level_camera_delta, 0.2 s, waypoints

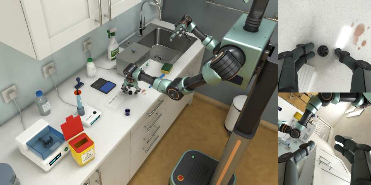R 246 768 1360, -40 0 -92, 59 -77 -25, 44, tips 0 -31 145, 12 31 147, -12 30 147. L -15 1123 1244, 1 96 28, 97 6 -23, 46, tips 0 32 145, 12 -31 146, -12 -31 146. Camera 1142, 2 67 74, 100 -4 0

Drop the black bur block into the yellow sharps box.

R500500500500500500501t500500501i500500500m500500500 L500500500500500500501t500500500i500500500m500500500
